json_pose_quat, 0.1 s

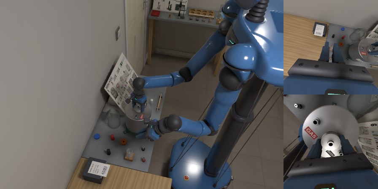R 530 88 209, 0 0 -100, 91 -41 0, 58. L 451 389 362, 71 1 -71, 2 -100 0, 15. Base. Camera 316 1017 1355, 14 -67 -73, -97 -23 2
{"right": {"position": [0.530, 0.088, 0.209], "rotation": [0.001, 0.839, 0.544, -0.001], "gripper": 0.058}, "left": {"position": [0.451, 0.389, 0.362], "rotation": [0.004, -0.924, -0.007, -0.383], "gripper": 0.015}, "base": [0.000, 0.000, 0.000]}

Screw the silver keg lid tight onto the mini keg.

{"right": {"position": [0.530, 0.088, 0.210], "rotation": [0.001, 0.845, 0.535, 0.000], "gripper": 0.073}, "left": {"position": [0.452, 0.390, 0.362]}}
